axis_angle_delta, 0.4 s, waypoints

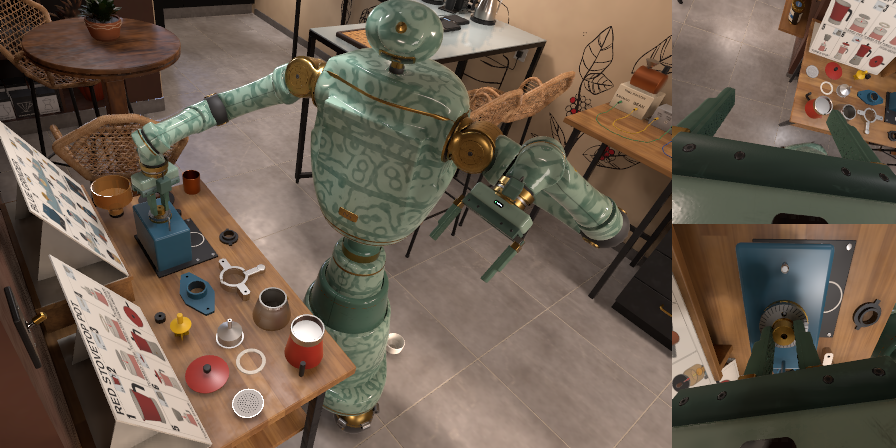R 411 -437 161, 0 0 -100, -99 10 0, 24. L 378 343 463, 62 -22 -75, -29 -96 4, 110. Base. Camera 1052 425 1005, -69 -35 -63, -54 83 14

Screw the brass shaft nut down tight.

right position: 0.0 0.0 0.0; rotation: 0.01 0.01 -1.00 51.1; gripper: 0.0
left position: -0.1 0.0 0.0; rotation: -0.06 0.99 0.12 0.1
base: 0.0 0.0 0.0
